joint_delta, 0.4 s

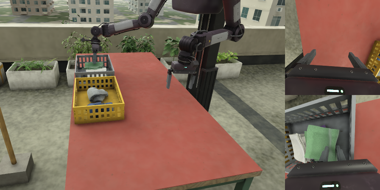R joints 24 5 47 56 -20 -78 -10, 519 -421 877, 19 25 -95, -23 -93 -29, 25. L joints -34 -5 5 123 10 -85 57, 292 255 947, 7 0 -100, 96 -26 7, 110. Torso joints 940. Base. Camera 931 1000 1391, -44 -77 -47, -88 48 5

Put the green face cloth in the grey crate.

R452486431637520451536506 B500500500
